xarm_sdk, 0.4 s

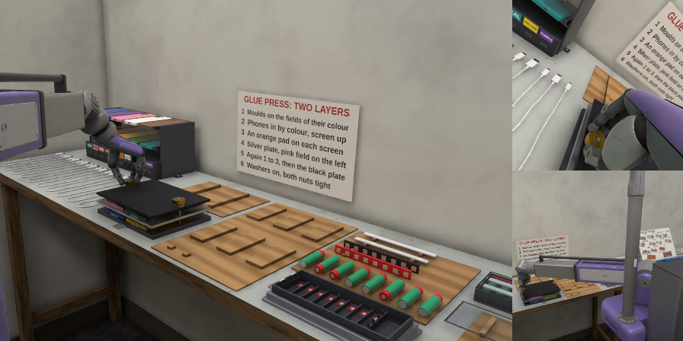R 656 495 876, 1 1 -100, 99 -16 1, 19, tips 15 31 121, 24 62 122, 4 67 123, -8 28 65, -17 31 57. Base. Camera 0 -559 1237, 71 65 -27, 68 -74 2
arm.set_servo_cartesian([656.1, 494.5, 875.7, 179.6, -0.4, 80.7])
arm.set_gripper_position(169)
arm.move_thumb(15.2, 31.0, 121.4)
arm.move_index(23.7, 62.0, 121.9)
arm.move_middle(4.3, 67.0, 123.0)
arm.move_ring(-8.2, 28.2, 64.8)
arm.move_little(-17.1, 31.4, 56.6)
base.move(0.0, 0.0, 0.0)

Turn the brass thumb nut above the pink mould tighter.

arm.set_servo_cartesian([657.0, 491.0, 876.5, 180.0, 0.1, 59.7])
arm.set_gripper_position(32)
arm.move_thumb(23.2, 63.7, 105.2)
arm.move_index(21.0, 47.8, 116.8)
arm.move_middle(4.8, 46.5, 113.8)
arm.move_ring(-8.3, 28.2, 63.5)
arm.move_little(-16.4, 30.9, 58.0)
